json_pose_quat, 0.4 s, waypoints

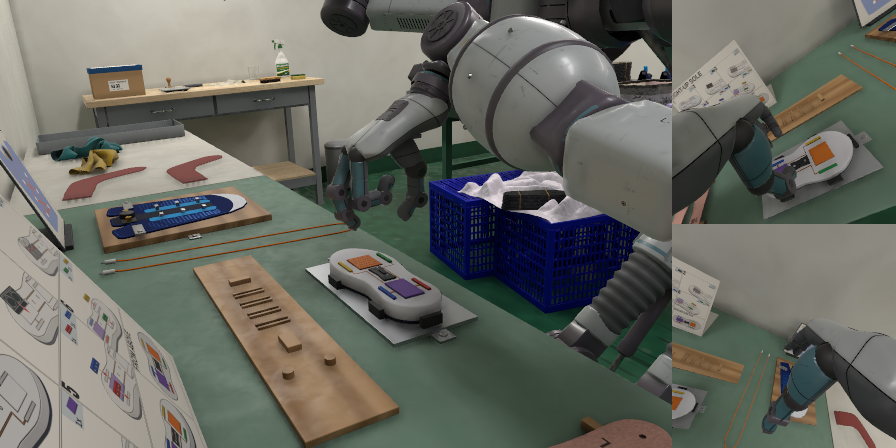R 654 -171 439, 0 0 -100, 100 0 0, 119, tips 21 -14 152, 30 130 154, 6 130 155. L 575 88 114, 3 1 -100, -98 -22 -3, 39, tips 22 -18 143, 22 -98 145, 9 -55 93. Camera 795 776 351, -21 -92 -32, -97 24 -7
{"right": {"position": [0.654, -0.171, 0.439], "rotation": [0.001, -0.707, -0.707, -0.002], "gripper": 0.119, "thumb": [0.021, -0.014, 0.152], "index": [0.030, 0.130, 0.154], "middle": [0.006, 0.130, 0.155]}, "left": {"position": [0.575, 0.088, 0.114], "rotation": [0.014, -0.781, 0.625, -0.009], "gripper": 0.039, "thumb": [0.022, -0.018, 0.143], "index": [0.022, -0.098, 0.145], "middle": [0.009, -0.055, 0.093]}}

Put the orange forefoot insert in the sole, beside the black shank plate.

{"done": true}
